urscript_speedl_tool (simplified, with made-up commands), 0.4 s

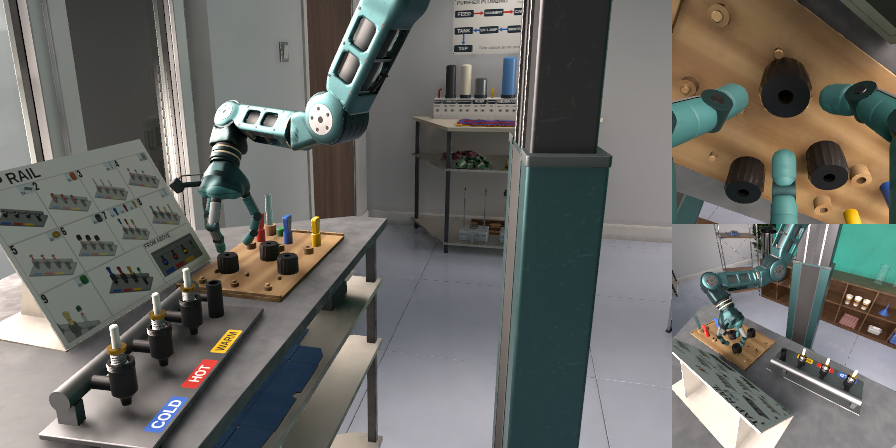R -227 364 1121, 0 100 0, 26 0 97, 54, tips 0 -36 153, 30 18 152, -30 18 153. Base. Camera 439, -1 29 96, 100 3 0

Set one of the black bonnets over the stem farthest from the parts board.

speedl(in_tool([0.012, -0.005, 0.028, 0.00, 0.00, 0.00]), a=5)
rq_move(162)
set_thumb([0.000, 0.000, 0.000])
set_index([0.000, 0.000, 0.000])
set_middle([0.000, 0.000, 0.000])
set_base([0.000, 0.000, 0.000])
